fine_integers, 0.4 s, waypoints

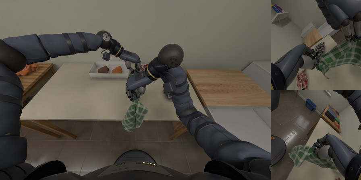R 366 -2 1132, 0 0 -100, 0 100 0, 0, tips 18 50 121, 24 59 126, 4 53 124, -13 51 122, -27 52 109. L 544 1 1133, 0 -18 -98, -1 98 -18, 0, tips 22 -48 121, 23 -60 127, 5 -46 121, -13 -49 122, -28 -52 110. Base. Head 0 50. Camera 127 0 1473, 64 0 -77, 0 -100 0
36630,-204,113172,-21,31384,22,0,1795,4999,12051,2382,5863,12605,366,5339,12428,-1264,5061,12151,-2719,5247,10912,54429,84,113295,-108,31274,-2789,0,2193,-4751,12111,2268,-5987,12659,476,-4638,12115,-1271,-4943,12188,-2785,-5152,10961,0,0,0,-12,8746

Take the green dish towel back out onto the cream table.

36620,-221,113223,-118,31470,-114,1122,1572,2692,12352,2131,6781,12509,375,6745,12428,-1264,6711,12168,-2936,6998,10933,54469,108,113397,-136,31249,-2784,0,2021,-7584,10346,1930,-3416,11514,474,-4484,11996,-1271,-4937,12188,-2764,-5331,10961,0,0,-10,-12,8751
